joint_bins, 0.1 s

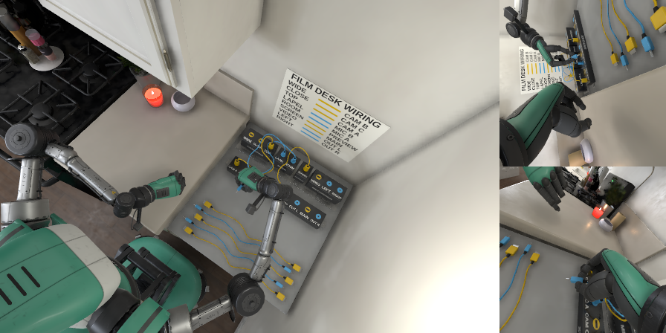R joints 87 39 -49 69 103 -90 -46, 602 -174 110, -8 12 -99, 24 97 10, 0, tips 16 36 123, 17 58 125, 7 46 62, -10 43 56, -22 42 51. L joints 125 38 -97 134 50 -79 30, 478 36 135, 62 41 -67, -54 84 1, 10, tips 15 -30 124, 15 -65 125, 7 -44 74, -10 -40 66, -21 -39 59. Torso joints 170. Base. Camera 352 -287 1028, 34 13 -93, 56 -82 8

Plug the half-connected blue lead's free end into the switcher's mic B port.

127 132 131 129 125 132 116 0 128 128 128 128 128 128 128 128 128 128 128 128 128 128 128 128 128 128 128 128 128 128 26 128 128 128 128 128 128 128 128 128 128 128 128 128 128 128 128 128 128 128
